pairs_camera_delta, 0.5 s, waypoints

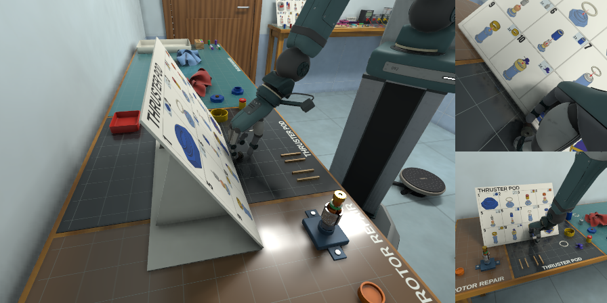R 40 2 592, -7 82 57, -90 20 -39, 15, tips 15 26 125, 15 69 126, 6 44 74. Base. Camera 370, 2 -81 -59

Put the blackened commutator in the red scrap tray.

position x=+6 y=-1 z=+8 rotation rx=+1.3 ry=+1.9 rz=-2.1 grip=-1 thumb thumb_x=+0 thumb_y=+0 thumb_z=+0 index index_x=+0 index_y=-1 index_z=+0 middle middle_x=+0 middle_y=+0 middle_z=+0 | base forward=+0 left=+0 turn_left=+0.0
